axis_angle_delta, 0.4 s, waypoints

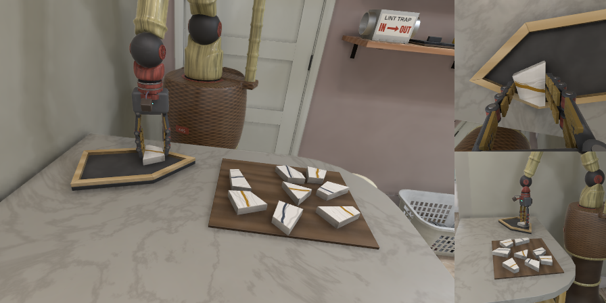R 486 78 50, -1 0 -100, 54 -84 -1, 56. Base. Camera 1044 516 432, -82 -30 -48, -39 92 9

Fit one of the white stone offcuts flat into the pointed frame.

position: -0.2 -0.1 -0.4; rotation: 0.16 -0.99 0.00 0.5; gripper: 7.1
base: 0.0 0.0 0.0
